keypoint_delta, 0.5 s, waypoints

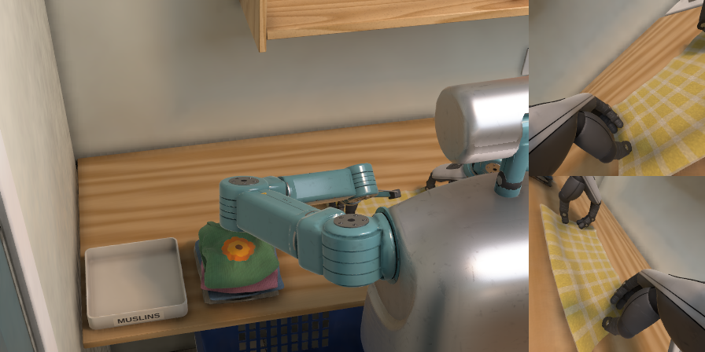R 432 1219 1365, 0 100 0, -67 0 75, 26, tips 15 26 124, 21 67 125, 4 67 125. L 191 1219 1316, 0 100 0, 27 0 -96, 26, tips 16 -26 124, 21 -68 125, 4 -67 125. Base. Camera 1234, 1 64 77, 100 -1 0

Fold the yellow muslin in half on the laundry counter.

R498501489498500498502500501t500499500i500499500m500500500 L496502505494499512505499487t500492499i500506499m500503499 B500500500
